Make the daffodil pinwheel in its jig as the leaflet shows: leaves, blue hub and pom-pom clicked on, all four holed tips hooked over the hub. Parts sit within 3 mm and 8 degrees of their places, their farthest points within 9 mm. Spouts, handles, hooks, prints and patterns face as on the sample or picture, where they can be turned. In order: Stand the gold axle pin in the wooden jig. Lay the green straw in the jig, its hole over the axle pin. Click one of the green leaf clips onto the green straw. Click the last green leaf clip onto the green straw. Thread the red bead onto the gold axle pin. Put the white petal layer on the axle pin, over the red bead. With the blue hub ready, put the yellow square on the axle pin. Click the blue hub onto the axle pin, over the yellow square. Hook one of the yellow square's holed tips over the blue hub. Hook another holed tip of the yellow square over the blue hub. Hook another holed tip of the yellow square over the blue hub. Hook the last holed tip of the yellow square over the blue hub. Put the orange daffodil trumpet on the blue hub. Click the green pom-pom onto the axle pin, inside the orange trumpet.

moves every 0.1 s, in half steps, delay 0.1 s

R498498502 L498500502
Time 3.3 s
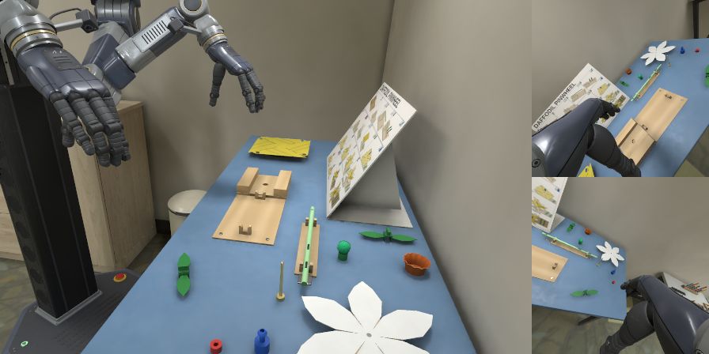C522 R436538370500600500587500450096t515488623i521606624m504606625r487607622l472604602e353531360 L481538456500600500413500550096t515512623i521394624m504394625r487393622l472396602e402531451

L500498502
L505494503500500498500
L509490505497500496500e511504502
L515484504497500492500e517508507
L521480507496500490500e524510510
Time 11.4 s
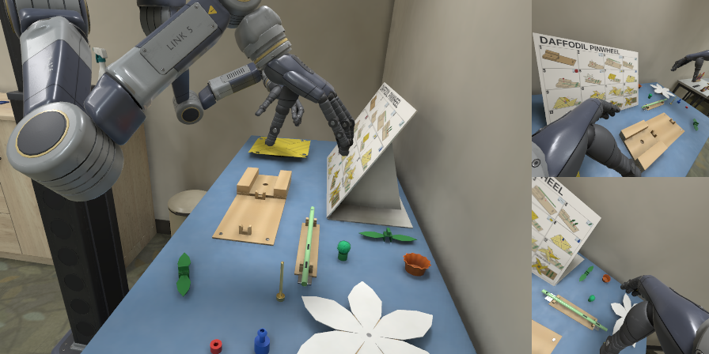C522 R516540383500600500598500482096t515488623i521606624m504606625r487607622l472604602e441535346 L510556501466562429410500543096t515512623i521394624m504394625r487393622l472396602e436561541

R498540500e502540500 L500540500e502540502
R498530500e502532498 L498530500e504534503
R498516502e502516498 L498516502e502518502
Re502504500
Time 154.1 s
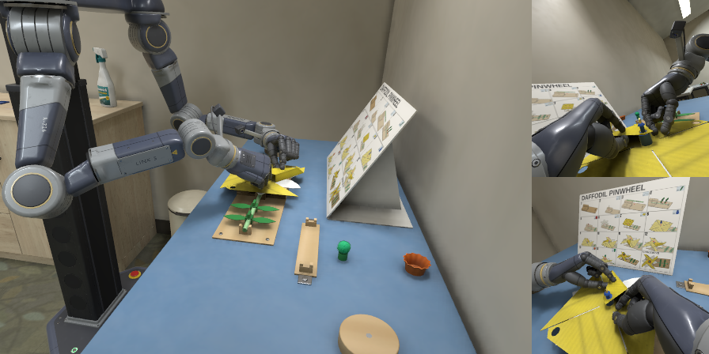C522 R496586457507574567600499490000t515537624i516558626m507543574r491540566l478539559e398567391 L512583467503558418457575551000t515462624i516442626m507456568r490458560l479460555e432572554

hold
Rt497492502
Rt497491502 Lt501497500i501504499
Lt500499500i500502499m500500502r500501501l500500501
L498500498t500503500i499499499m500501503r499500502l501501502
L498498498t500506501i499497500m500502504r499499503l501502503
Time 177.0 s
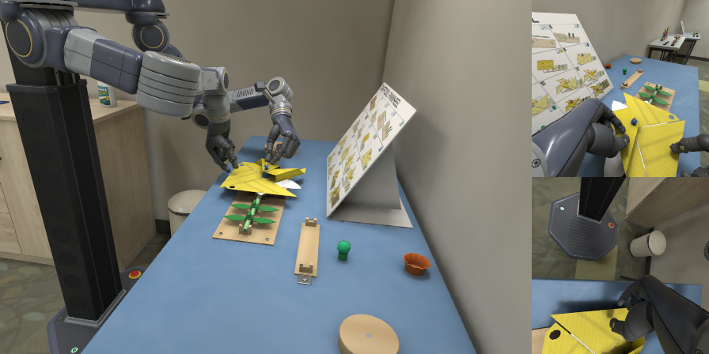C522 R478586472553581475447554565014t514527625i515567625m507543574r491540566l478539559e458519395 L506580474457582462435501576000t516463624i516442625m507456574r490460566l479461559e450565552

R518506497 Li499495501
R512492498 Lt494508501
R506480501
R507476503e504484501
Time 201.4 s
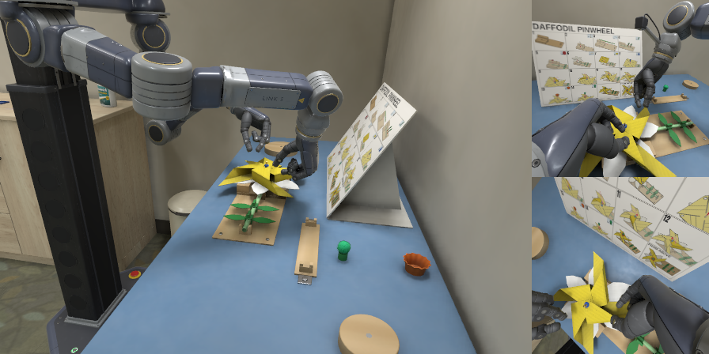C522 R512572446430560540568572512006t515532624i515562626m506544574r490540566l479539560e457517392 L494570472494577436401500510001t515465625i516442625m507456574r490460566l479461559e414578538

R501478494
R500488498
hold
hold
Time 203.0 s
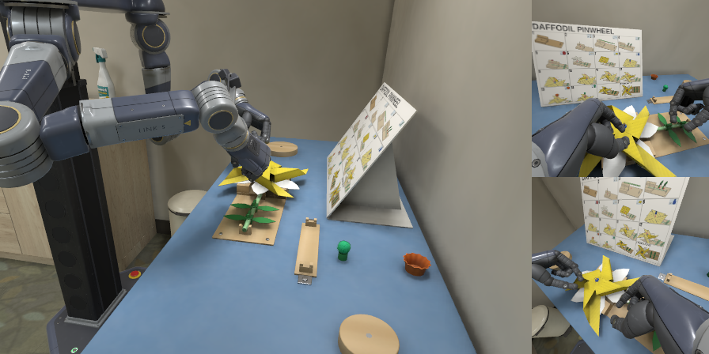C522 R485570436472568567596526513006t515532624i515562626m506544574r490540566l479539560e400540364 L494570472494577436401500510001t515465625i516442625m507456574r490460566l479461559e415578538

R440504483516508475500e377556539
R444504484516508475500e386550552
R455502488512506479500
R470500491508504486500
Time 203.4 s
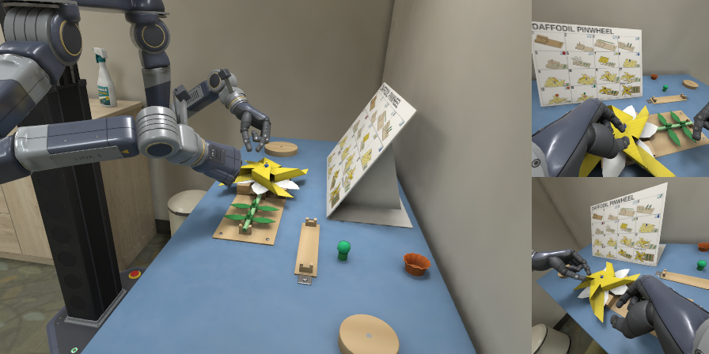C522 R473571432490563577600505508006t515532624i515562626m506544574r490540566l479539560e375551375 L494570472494577436401500510001t515465625i516442625m507456574r490460566l479461559e415578538

R485502495503502493500
R496500499502500498500
hold
hold
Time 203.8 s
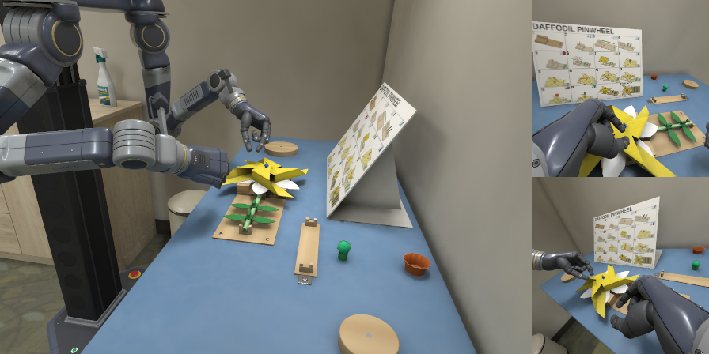C522 R471571431495561579600499507006t515532624i515562626m506544574r490540566l479539560e371552378 L494570472494577436401500510001t515465625i516442625m507456574r490460566l479461559e415577538

B501500500
B509500500
R498500502 B522500500
B536500500
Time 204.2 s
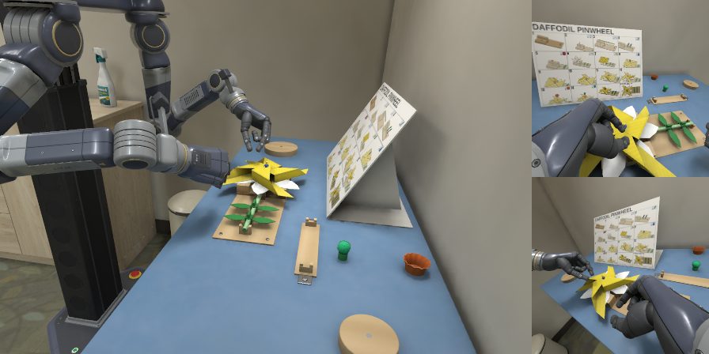C522 R472570431495561579600499507006t515532624i515562626m506544574r490540566l479539560e375552377 L495570471494577436401501510001t515465625i516442625m507456574r490460566l479461559e419577537

B543500500
B544500500
B537500500
B524500500
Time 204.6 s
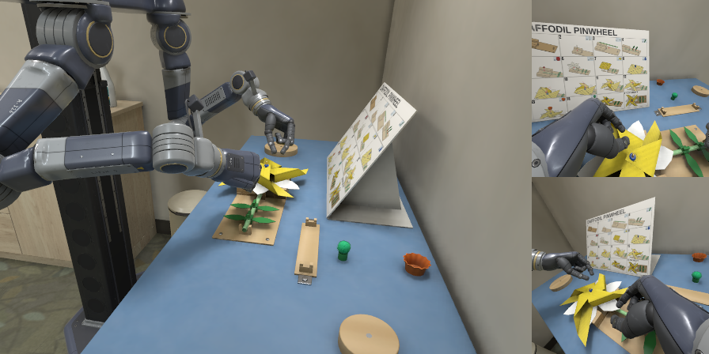C522 R492572427494561579600500507006t515532624i515562626m506544574r490540566l479539560e394552373 L516571467493577436401500510001t515465625i516442625m507456574r490460566l479461559e438577534

hold
hold
hold
hold
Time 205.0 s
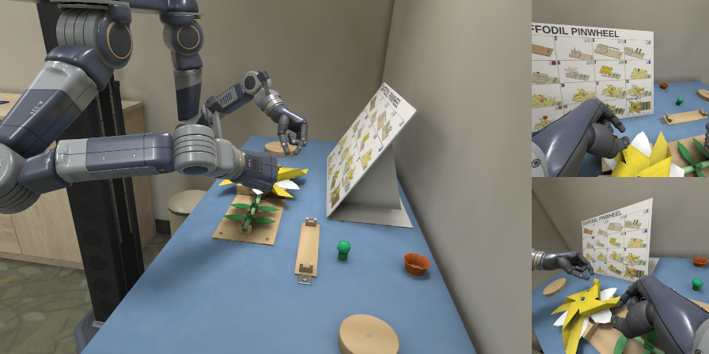C522 R494571427494561579600499507006t515532624i515562626m506544574r490540566l479539560e395552373 L517570467494577436401501510001t515465625i516442625m507456574r490460566l479461559e439578533

hold
hold
hold
hold
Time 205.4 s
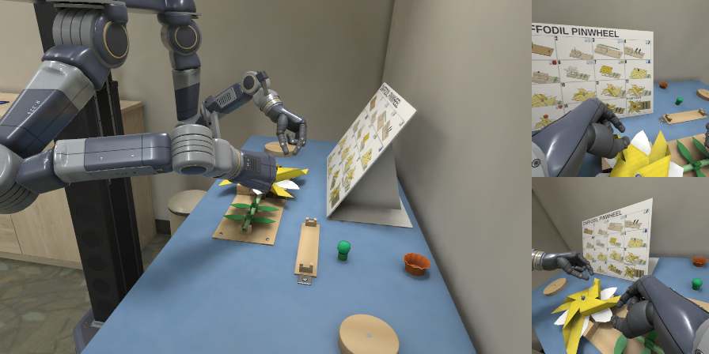C522 R495571427494561579600500507006t515532624i515562626m506544574r490540566l479539560e396552373 L519570467493577436401500510001t515465625i516442625m507456574r490460566l479461559e439577534

hold
hold
hold
hold
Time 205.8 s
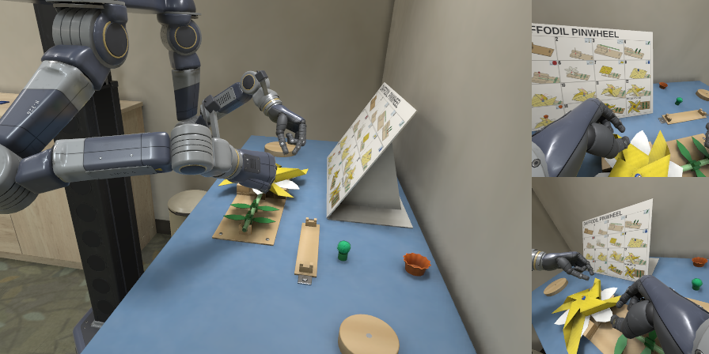C522 R495571427494561579600500507006t515532624i515562626m506544574r490540566l479539560e396552373 L518570467494577436401500510001t515465625i516442625m507456574r490460566l479461559e439577534

hold
hold
R509500494496504501500t500492500i500508500 L496500513498504500500
R522502486494510503500t500484500i500516500 L493500530496508501500
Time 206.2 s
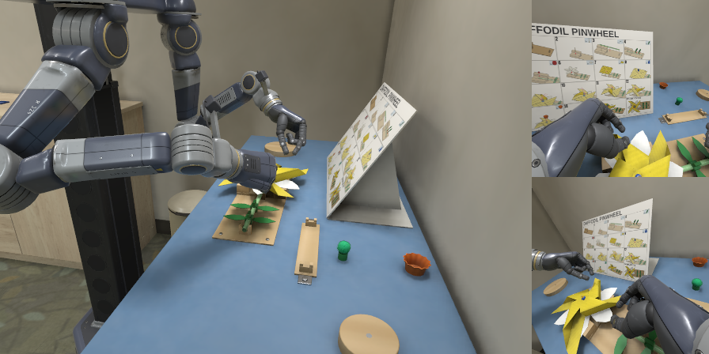C522 R495571427495562579600500507006t515532624i515562626m506544574r490540566l479539560e396552373 L518570467493576436401500511001t515465625i516442625m507456574r490460566l479461559e439577534

R534504477491518506500t500481500i500519500 L488502553493514503500
R547508469487522508500 L481502573489520504500
R554510463483526509500 L478502588485526505500
R558508461483528509500 L479504595483528505500
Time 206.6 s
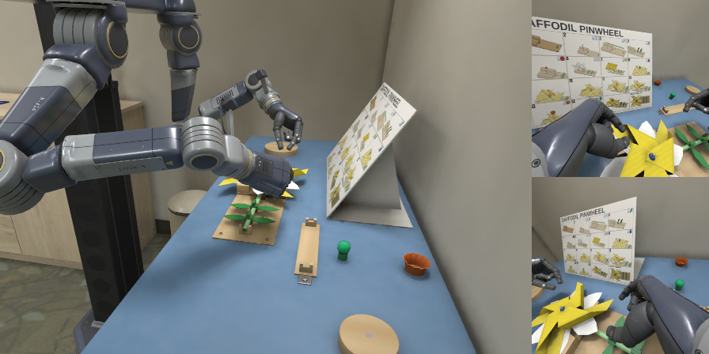C522 R505573420502568574600505493035t515513624i515581626m506544574r490540566l479539560e401550369 L515571480483572432403499523001t515465625i516442625m507456574r490460566l479461559e434578530

R560508460483528509500e550478472 L481504593485526505500
R560508460483528509500e554478476 L481502581487524505500
R560508460483530509500e556482483 L484500558491518504500
R560510460483530509500 L491500536494512501500
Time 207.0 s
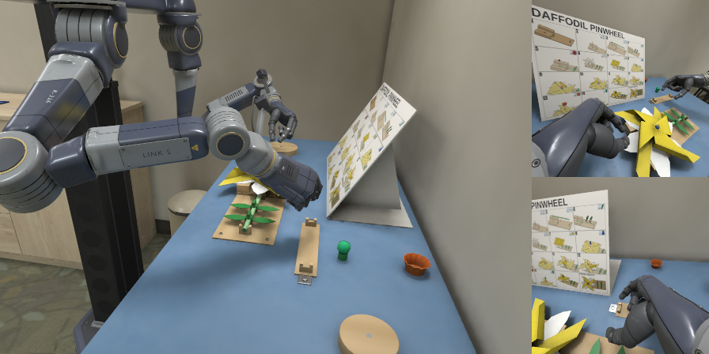C522 R521576409512578561594511468037t515511624i515582626m506544574r490540566l479539560e415544362 L510571499467562429409500542001t515465625i516442625m507456574r490460566l479461559e438578533

R560510460483528509500 L495500517
R560508460481528510500
R560508460481530510500
R562508462483530507500e572482503
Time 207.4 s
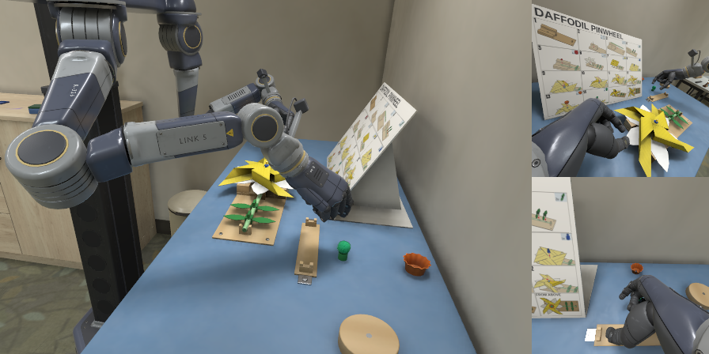C522 R533578401517586549585512449037t515511624i515582626m506544574r490540566l479539560e426542362 L509571502466562429410500544001t515465625i516442625m507456574r490460566l479461559e439577534

R562510462483528507500e574476504 L498500502
R560510460483528509500e578476512
R560508460483528509500e577476518
R562508462483528509500e580474526
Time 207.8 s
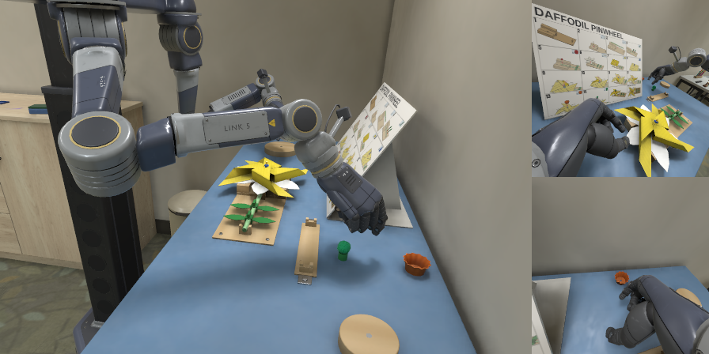C522 R547581391520592534571510430037t515511624i515582626m506544574r490540566l479539560e442538363 L509571502466562429410500544001t515465625i516442625m507456574r490460566l479461559e439578534

R562510462481530510500e579474532
R560510462481528510500e581474540
R558508463483526507500e576474545
R553506466485524507500e570474550
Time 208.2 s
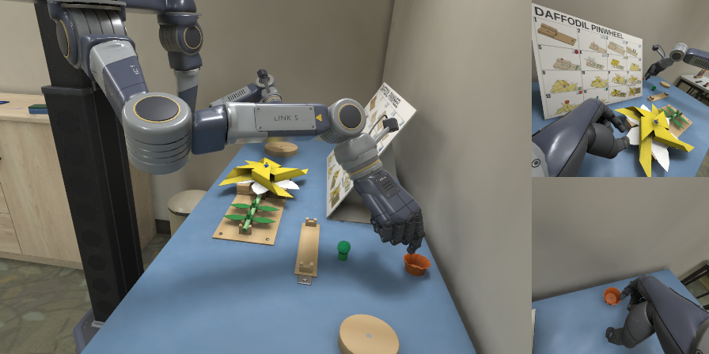C522 R563584381518597515552504414037t515511624i515582626m506544574r490540566l479539560e464530372 L509571502466562429410500544001t515465625i516442625m507456574r490460566l479461559e439578534

R538504477489520506500
R526502485493514503500
R511500492
R502498498
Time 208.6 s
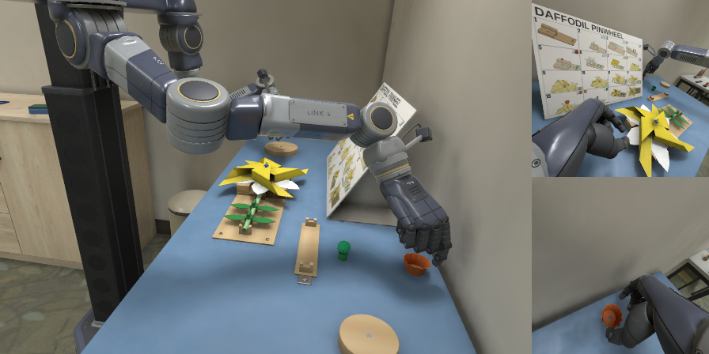C522 R570585376516598508542501409037t515511624i515582626m506544574r490540566l479539560e473527380 L509571502466562429410500544001t515465625i516442625m507456574r490460566l479461559e439578534

R498500498498500500500
hold
hold
R496510503
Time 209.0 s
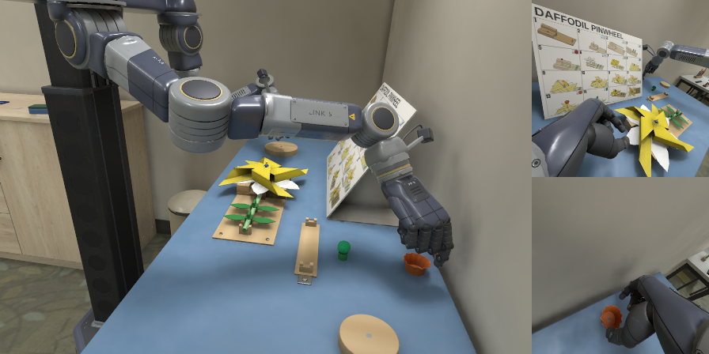C522 R570585376515599507542500409037t515511624i515582626m506544574r490540566l479539560e473527380 L509571502466562429410500544001t515465625i516442625m507456574r490460566l479461559e439578534

R495522505
R497530505
R498530502500500498500
R496524503
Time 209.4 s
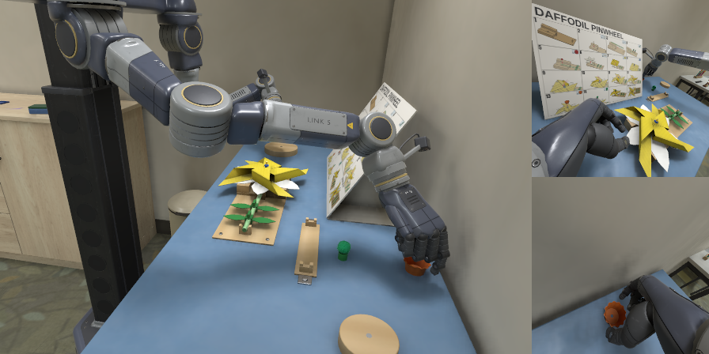C522 R570591377516598507542500409037t515511624i515582626m506544574r490540566l479539560e473530382 L509571502466562429410500544001t515465625i516442625m507456574r490460566l479461559e439578534

R498516500
hold
hold
R496498501t500505500i500497500
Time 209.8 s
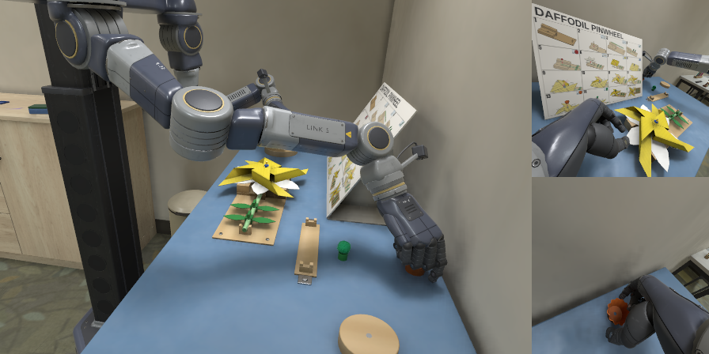C522 R570593377516598507542500409037t515511624i515582626m506544574r490540566l479539560e473531382 L509571502466562429410500544001t515465625i516442625m507456574r490460566l479461559e439578534

Rt500506500i500496500
Ri500495500
Rt500504500i500495500
Rt500504500i500494500
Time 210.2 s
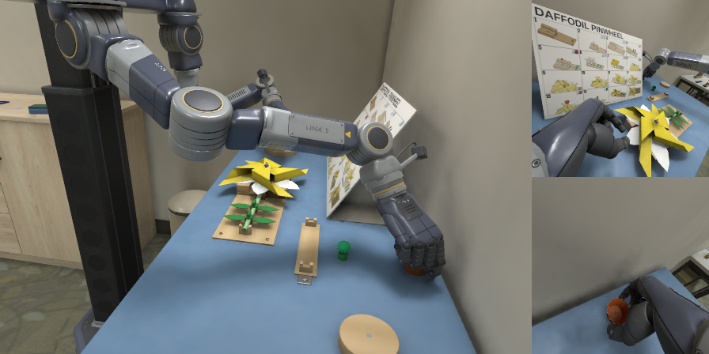C522 R569593377516598507542500409029t515516624i515578626m506544574r490540566l479539560e473531382 L509571502466562429410500544001t515465625i516442625m507456574r490460566l479461559e439578534

Ri500494500
Rt500504500i500494500
Rt500504500i500494500
Rt500501500i500497500
Rt500504499i500495498m500500498r500500499l500500499
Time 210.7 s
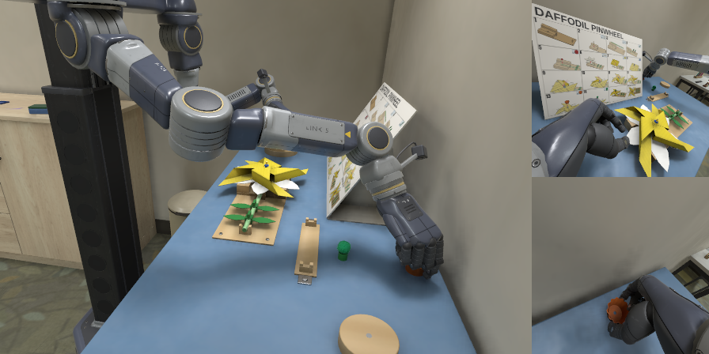C522 R569593377516598507542500409023t515520625i515571626m506544574r490540566l479539560e473531382 L509571502466562429410500544001t515465625i516442625m507456574r490460566l479461559e439578534

Rm500500497r500500497l500500497
Rt500507499i500494499m500500497
Rm500500497r500500497l500500498
Rm500500497r500501498l500500498
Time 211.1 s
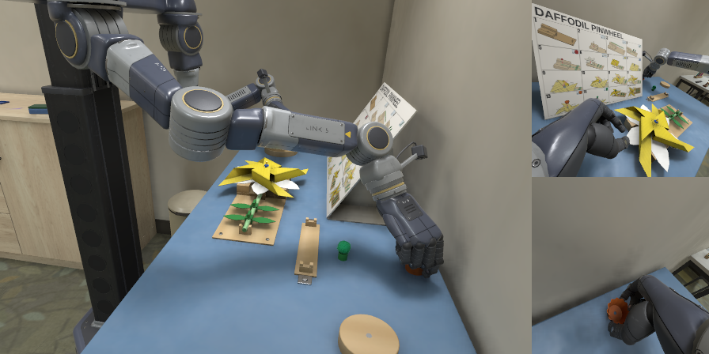C522 R569593377516598507542500409022t515520624i515570625m506544572r491540563l479540557e473531382 L509571502466562429410500544001t515465625i516442625m507456574r490460566l479461559e439578534

Rt501505499
hold
hold
hold
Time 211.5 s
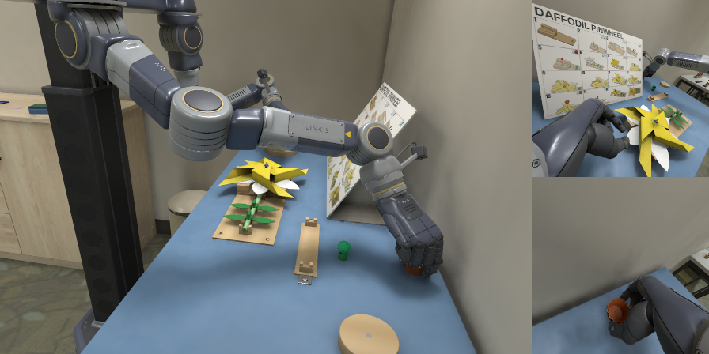C522 R569593377516598507542500409020t515521624i515569626m506544569r491541561l479540555e473531382 L509571502466562429410500544001t515465625i516442625m507456574r490460566l479461559e439578534

hold
R498496500
hold
R498498500
hold
R498494500t499504500r499500499
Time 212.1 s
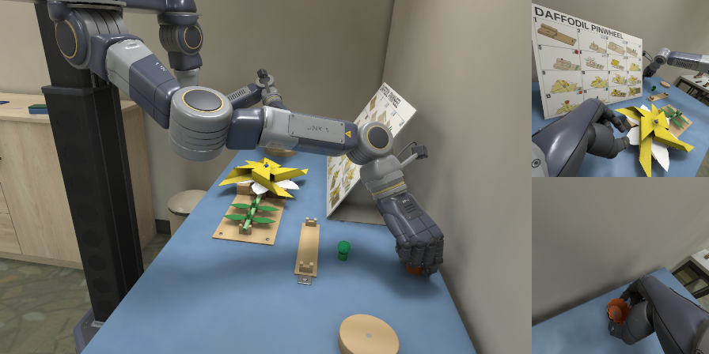C522 R570593377516598507542500409020t515522624i515569626m506544569r491541561l479540555e473531382 L509571502466562429410500544001t515465625i516442625m507456574r490460566l479461559e439578534

R498484500
R498466500
R498444500e502474487
R493426507500496500500e498466478
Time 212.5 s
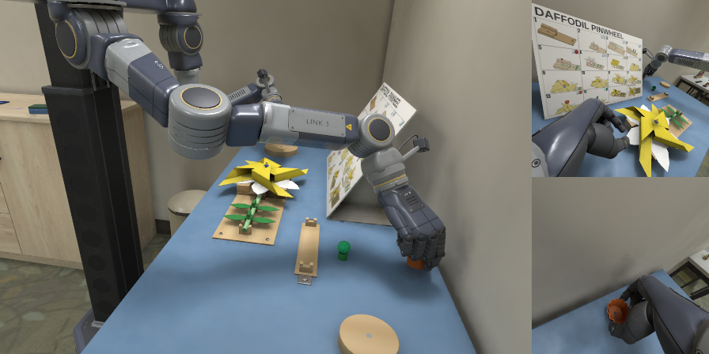C522 R570588377516598507542500409020t514521624i515569626m506544569r490541561l479540555e472530381 L509571502466562429410500544001t515465625i516442625m507456574r490460566l479461559e439578534

R483416519500490500500e489470472
R469424538500482500500e478480468
R454448557500472500500e469494465
R444474569500466502500e464506468
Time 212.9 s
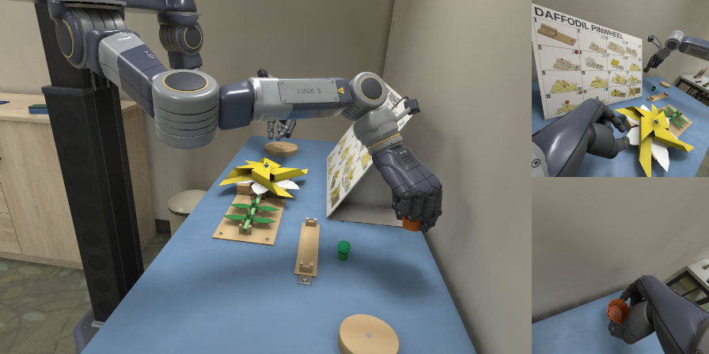C522 R565571383516598508551499414020t514521624i515569626m506544569r490541561l479540555e469524374 L509571502466562429410500544001t515465625i516442625m507456574r490460566l479461559e439577534

R443490574502466502500e465512474
R443496574502464500500e468514480
R441500574500464500500e470514483
R443500574500464502500e475512486
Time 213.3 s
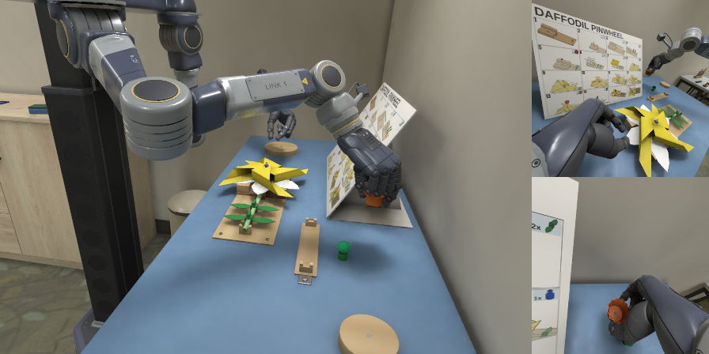C522 R552569399513598512573499431020t514521624i515569626m506544569r490541561l479540555e461526368 L509571502466562429410500544001t515465625i516442625m507456574r490460566l479461559e439577534

R443502574500464502500e477510488
R443502574502464500500t501505499e480506490
R443500574502464500500
R443500574500466502500
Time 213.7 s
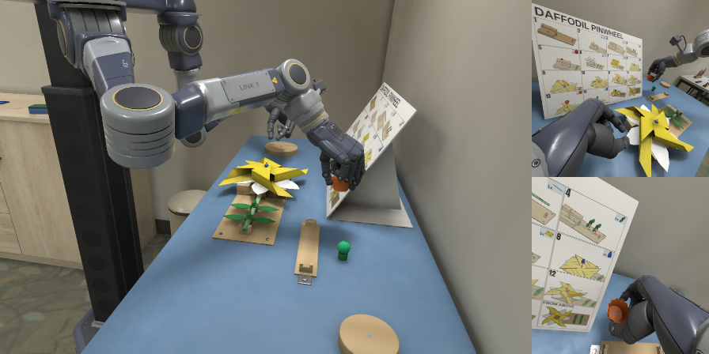C522 R539570416509598516589499454020t515521624i515569626m506544569r490541561l479540555e455528365 L509571502466562429410500544001t515465625i516442625m507456574r490460566l479461559e439578534

R443500576500464502500
R445500573500464500500e496504499
R444500571500464500500
R443500574500464500500
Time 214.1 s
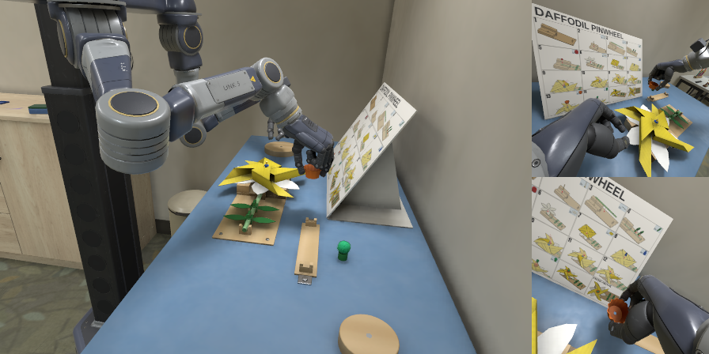C522 R525570434503599517599500483020t515522624i515569626m506544569r490541561l479540555e454530364 L509571502466562429410500544001t515465625i516442625m507456574r490460566l479461559e439578534

R443500576502466502500e512500508
R443500574502466502500e514498508
R443500574500464500500e518500511
R444500571500466500500e523502516
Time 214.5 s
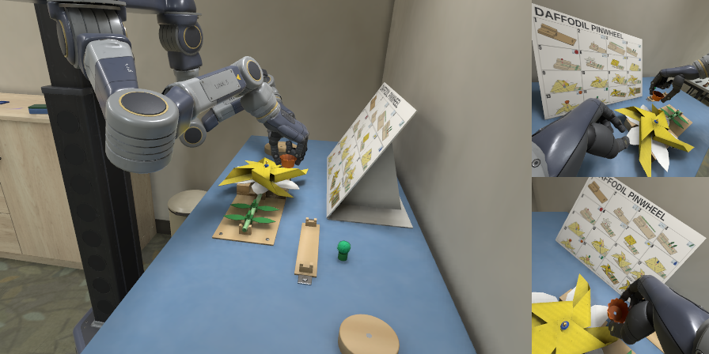C522 R514570449499598518600500507020t515522624i515569626m506544569r490541561l479540555e456530366 L509571502466562429410500544001t515465625i516442625m507456574r490460566l479461559e439577534

R447500567500468500500e524500518
R457502555500474500500e521500516
R470500538500482500500
R482500522500490500500
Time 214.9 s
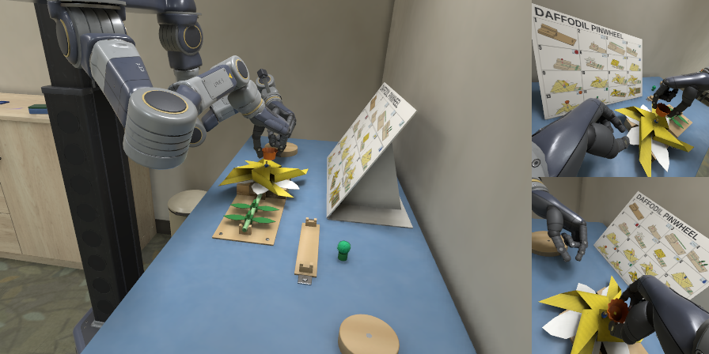C522 R503570463495599516595500530020t515522624i515569626m506544569r490541561l479540555e462530370 L509571502466562429410500544001t515465625i516442625m507456574r490460566l479461559e439577534

R491498508502496500500
hold
hold
R500500500
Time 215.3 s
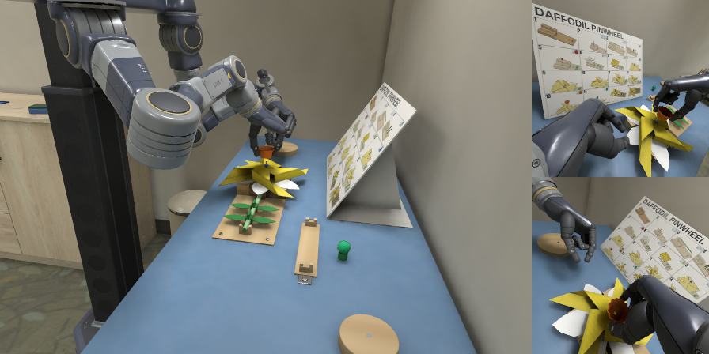C522 R502570464495598517595500532020t515522624i515569626m506544569r490541561l479540555e462530370 L509571502466562429410500544001t515465625i516442625m507456574r490460566l479461559e439577534

hold
hold
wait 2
R498504500
R500510500
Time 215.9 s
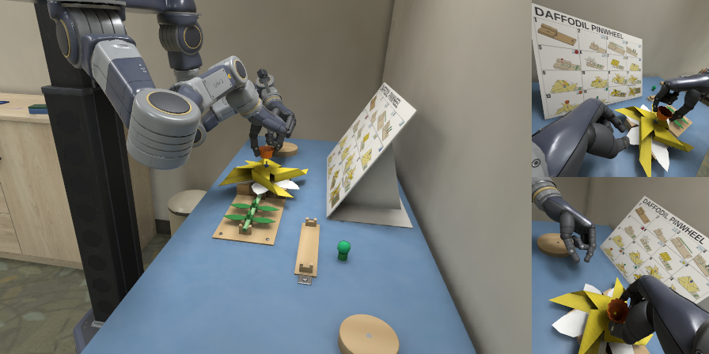C522 R502570464495598517595500532020t515522624i515569626m506544569r490541561l479540555e462530370 L509571502466562429410500544001t515465625i516442625m507456574r490460566l479461559e439577534

R502514500502502498500
R500512500
R498510500
R500510498
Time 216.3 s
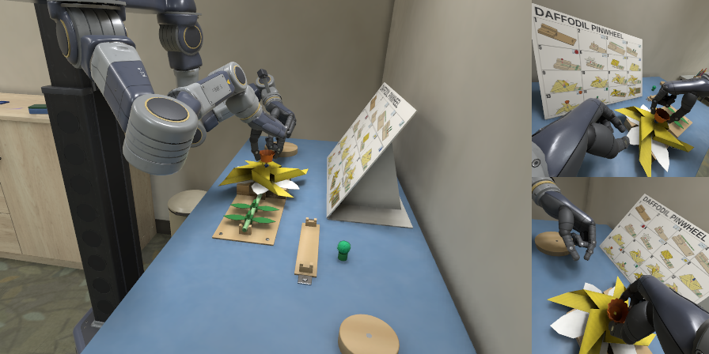C522 R503573464496598518595498531020t515522624i515569626m506544569r490541561l479540555e460533371 L509571502466562429410500544001t515465625i516442625m507456574r490460566l479461559e439577534

R498510498
R498508500
R498504500
hold
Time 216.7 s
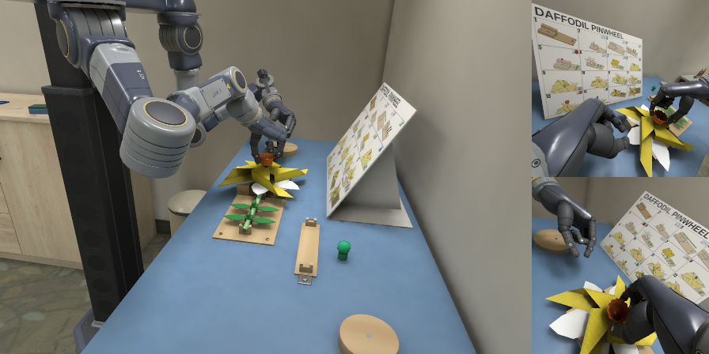C522 R503575464496598518595498531020t515522624i515569626m506544569r490541561l479540555e459534371 L509571502466562429410500544001t515465625i516442625m507456574r490460566l479461559e439577534

hold
hold
hold
hold
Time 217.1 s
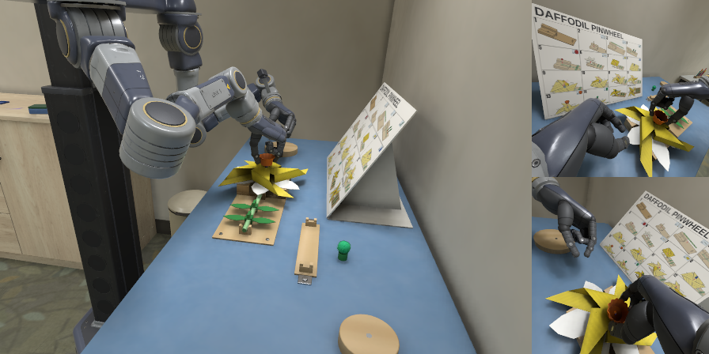C522 R503576464496598518595498531020t515522624i515569626m506544569r490541561l479540555e459534370 L509571502466562429410500544001t515465625i516442625m507456574r490460566l479461559e439577534

R496498501
R496498499t500503499i500496499
R496500499t500501500i500499500
Rt500499500i500501500
Rt500498500i500502500
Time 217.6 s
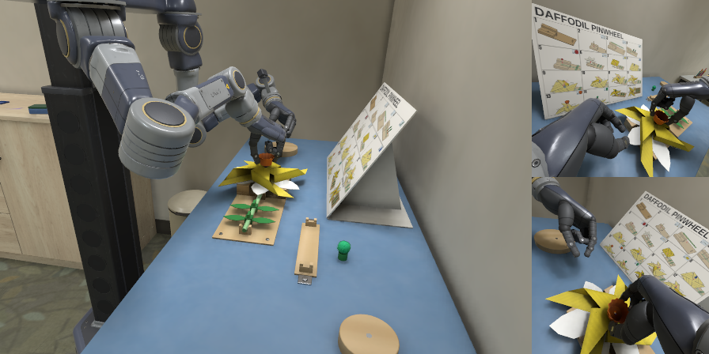C522 R502575464496598518595498531020t515521624i515569626m506544569r490541561l479540555e459534370 L509571502466562429410500544001t515465625i516442625m507456574r490460566l479461559e439577534

R498498500t500497500i500503500
Rt500496500i500504500
Rt500491500i500511500m500500502r500500502l500500502
Rt500493500m500500504
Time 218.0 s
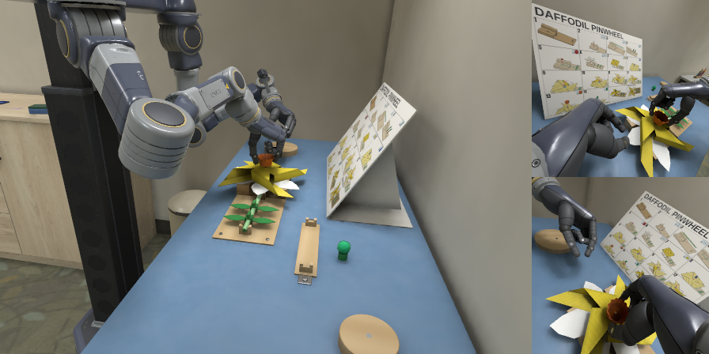C522 R502575464496598518595498531025t515518624i515573626m506544569r490541561l479540555e459534370 L509571502466562429410500544001t515465625i516442625m507456574r490460566l479461559e439577534

Rm500500504r500500502l500500503
Rm500500503r500500502
Rm500500502r500500502
Rr500500502l501500501
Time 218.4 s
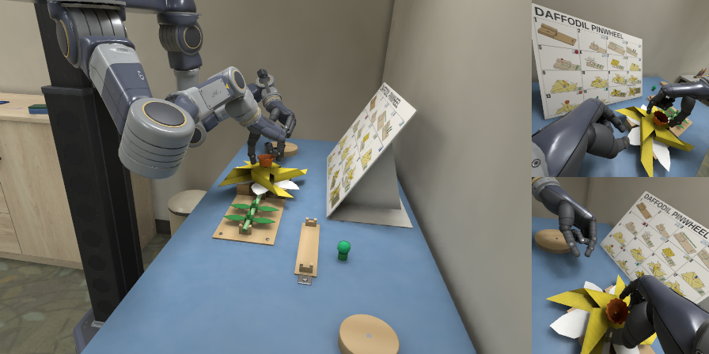C522 R502575464496598518595498531037t514511624i515582626m506544573r490541564l478540558e459534370 L509571502466562429410500544001t515465625i516442625m507456574r490460566l479461559e439577534

Rr500500502
hold
Rl500500501
R498490500
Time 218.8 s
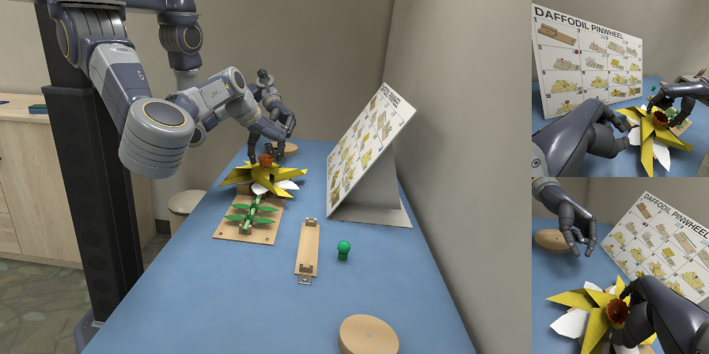C522 R502575464496598518595498531037t515511624i515582626m506544574r490541566l479539559e459534370 L509571502466562429410500544001t515465625i516442625m507456574r490460566l479461559e439577534

R500478500t500501500
R504464489t500510500i500491500e507474493
R511452473498502500500t500512500i500489500e503462483
R523464449496504499500t500503500i500495500e482466471
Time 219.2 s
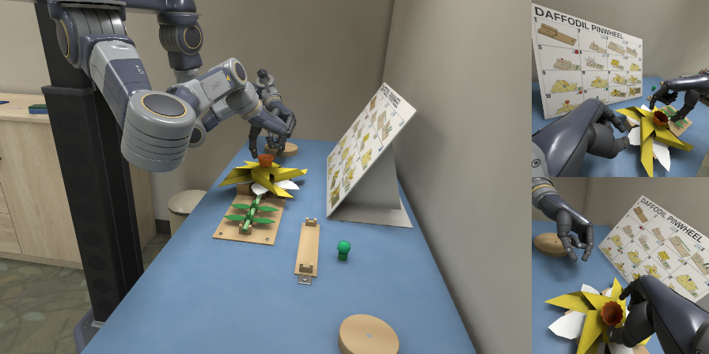C522 R503569462496598517595499531030t515516624i515577626m506544574r490541566l478539560e460531370 L509571502466561429410500544001t515465625i516442625m507456574r490460566l479461559e439577534

R532492423496506499500t501505499i501495499m500500499r500500499l501500499e454478460
R538512409494506499500t500502500i500496500m500500501r500499500l501500500e444486460
R540518407494506499500e447488469
R540518407494506499500t500499500i500499500m500500501e450488473
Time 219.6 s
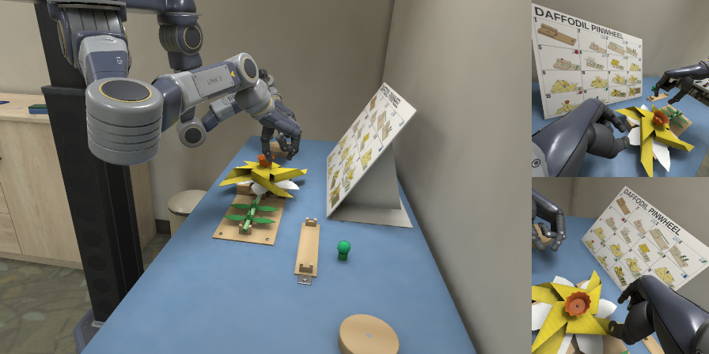C522 R512569442497599513597499526020t515522624i515571626m506543574r490540566l479539560e449525360 L509571502466562429410500544001t515465625i516442625m507456574r490460566l479461559e439578534

R540518409494506499500t500506499i500493498m500500499r500500499l500500499e457488477
R542518409494508499500t500502500i500499500m500500499r500501500l500499500e466488484
R542518409494508499500t500504500i500496500r500501500l500500499e473488487
R540518409494506499500t501507499i501492499m500500497r500501498l500500498
